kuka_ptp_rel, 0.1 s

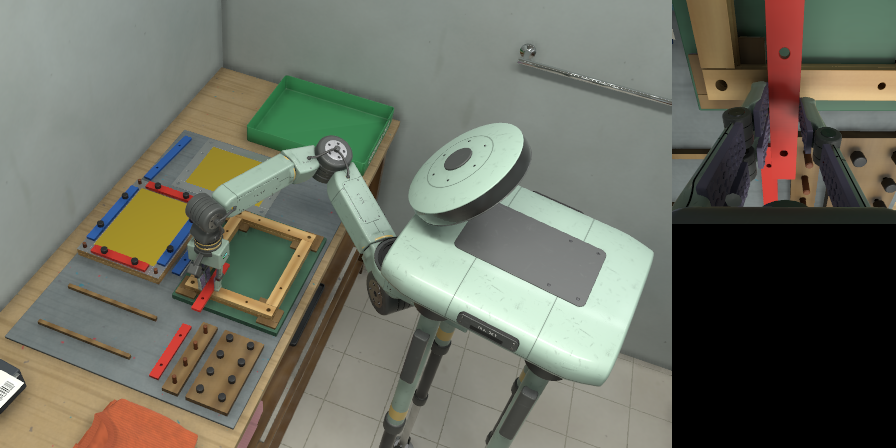R joints 35 109 -81 110 -68 92 -24, 637 177 93, -1 -1 -100, -98 -19 1, 23. Torso joints 572. Base. Camera -70 1006 1457, 29 -63 -72, -85 -51 10

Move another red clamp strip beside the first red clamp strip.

PTP_REL {A1 -4.51, A2 0.16, A3 -1.33, A4 -3.39, A5 -0.28, A6 -0.06, A7 0.88}
GRIP(12.2)
